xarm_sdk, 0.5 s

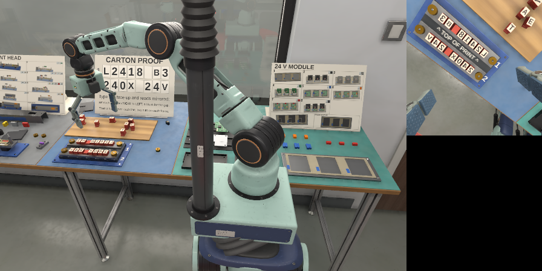R 285 584 180, 1 0 -100, 82 -57 1, 137. Base. Camera -559 70 746, 80 10 -59, 11 -99 -2
arm.set_servo_cartesian([284.9, 584.3, 179.7, 179.7, -0.4, 55.0])
arm.set_gripper_position(847)
base.move(0.0, 0.0, 0.0)

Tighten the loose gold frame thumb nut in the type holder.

finish()
